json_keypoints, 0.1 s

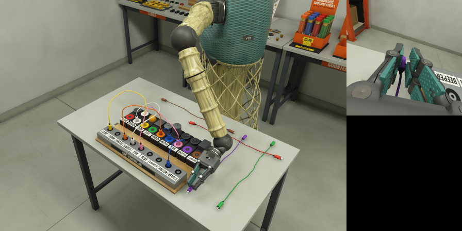R 947 -417 77, 68 -67 -31, -70 -71 0, 14. Base. Camera 1741 -566 1034, -80 7 -60, 9 100 -1
{"arm": {"points": [866.1, -337.0, 114.1, 959.3, -404.9, 76.8, 935.1, -429.4, 76.8]}, "base": [0.0, 0.0, 0.000]}

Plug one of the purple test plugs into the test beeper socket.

{"arm": {"points": [865.1, -337.4, 124.9, 953.4, -409.8, 86.5, 939.2, -424.2, 86.6]}}
